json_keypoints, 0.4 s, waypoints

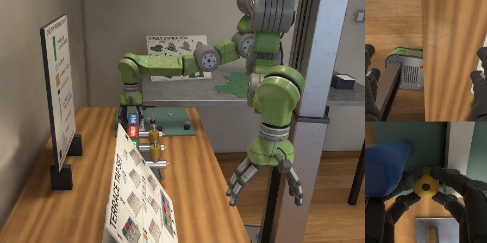R 550 -80 45, 0 0 -100, -98 -19 0, 8, tips 19 -11 145, 18 13 146, -18 15 146, -18 -16 146. L 115 596 188, 0 0 -100, 99 13 0, 126, tips 18 74 147, 18 -74 147, -18 -74 147, -18 74 147. Base. Camera 278 1280 648, 4 -92 -39, -100 -6 4
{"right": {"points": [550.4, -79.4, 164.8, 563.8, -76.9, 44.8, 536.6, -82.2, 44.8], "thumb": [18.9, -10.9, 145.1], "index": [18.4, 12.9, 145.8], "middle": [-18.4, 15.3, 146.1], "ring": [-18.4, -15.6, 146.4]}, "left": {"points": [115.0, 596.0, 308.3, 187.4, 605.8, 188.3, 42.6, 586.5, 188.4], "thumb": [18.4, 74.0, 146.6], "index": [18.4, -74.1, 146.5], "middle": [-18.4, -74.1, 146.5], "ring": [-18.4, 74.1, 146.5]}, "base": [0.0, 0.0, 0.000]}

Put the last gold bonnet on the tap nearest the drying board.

{"right": {"points": [551.0, -79.3, 174.8, 560.6, -77.5, 54.8, 541.0, -81.3, 54.8], "thumb": [18.1, 1.0, 139.6], "index": [18.4, -6.7, 136.3], "middle": [-18.4, -7.3, 135.9], "ring": [-18.4, 7.3, 135.5]}, "left": {"points": [115.2, 596.0, 308.3, 187.6, 605.8, 188.3, 42.8, 586.5, 188.3]}, "base": [0.1, 0.1, 0.000]}
